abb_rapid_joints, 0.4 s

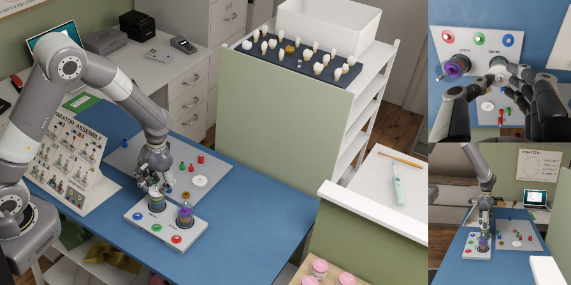R joints 28 28 2 117 -9 41 -119, 488 -199 126, 1 3 -100, 14 99 3, 33, tips 0 -26 175, 30 22 177, 0 30 179, -30 23 177. Torso joints 872. Base. Camera -502 -842 1274, 71 31 -63, 44 -90 4
MoveAbsJ [27.8,27.9,2.2,117.0,-9.5,41.4,-119.3], vmax, fine, tool0;
g_MoveTo 32.7;
Set_thumb [0.0,-25.6,174.8];
Set_index [30.3,21.7,177.3];
Set_middle [0.0,30.4,179.1];
Set_ring [-30.3,22.9,177.0];
Set_torso [871.8];
Set_base [0.0,0.0,0.0];

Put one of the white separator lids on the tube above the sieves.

MoveAbsJ [27.9,28.0,2.2,117.0,-9.4,41.3,-119.3], vmax, fine, tool0;
g_MoveTo 32.2;
Set_thumb [0.0,-30.2,175.4];
Set_index [30.3,29.2,178.3];
Set_middle [0.0,29.9,178.1];
Set_ring [-30.3,29.4,178.0];
